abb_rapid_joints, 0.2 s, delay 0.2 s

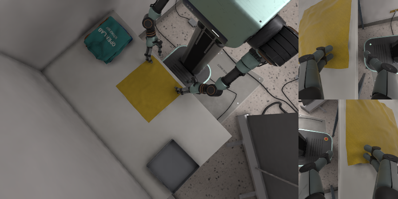R joints -33 8 82 69 -45 -53, 217 -159 10, 32 62 -72, 91 0 41, 76, tips 0 -47 145, 12 46 146, -12 46 146. L joints -32 1 81 65 -45 -55, 217 89 10, 32 -62 -72, -91 0 -41, 75, tips 0 47 145, 12 -45 147, -12 -46 147. Torso joints 942. Base. Camera 524 115 1322, -7 -7 -99, -74 67 0
T_ROB_R: MoveAbsJ [-33.1,7.6,82.2,68.9,-44.8,-53.3], vmax, fine, tool0;
T_ROB_R: g_MoveTo 75.6;
T_ROB_R: Set_thumb [0.0,-46.7,145.4];
T_ROB_R: Set_index [11.5,46.0,146.2];
T_ROB_R: Set_middle [-11.5,46.0,146.3];
T_ROB_L: MoveAbsJ [-32.1,1.4,80.6,65.0,-45.0,-54.6], vmax, fine, tool0;
T_ROB_L: g_MoveTo 75.3;
T_ROB_L: Set_thumb [0.0,46.9,145.4];
T_ROB_L: Set_index [11.5,-45.4,146.6];
T_ROB_L: Set_middle [-11.5,-45.6,146.9];
Set_torso [941.6];
Set_base [0.0,0.0,0.0];

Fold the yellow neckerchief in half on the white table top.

T_ROB_R: MoveAbsJ [-32.2,7.5,80.2,69.9,-44.5,-54.9], vmax, fine, tool0;
T_ROB_R: g_MoveTo 75.8;
T_ROB_R: Set_thumb [0.0,-47.0,145.4];
T_ROB_R: Set_index [11.5,46.3,146.1];
T_ROB_R: Set_middle [-11.5,46.3,146.3];
T_ROB_L: MoveAbsJ [-31.4,1.4,78.8,65.7,-44.6,-55.7], vmax, fine, tool0;
T_ROB_L: g_MoveTo 75.8;
T_ROB_L: Set_thumb [0.0,47.2,145.4];
T_ROB_L: Set_index [11.5,-45.7,146.6];
T_ROB_L: Set_middle [-11.5,-45.6,146.7];
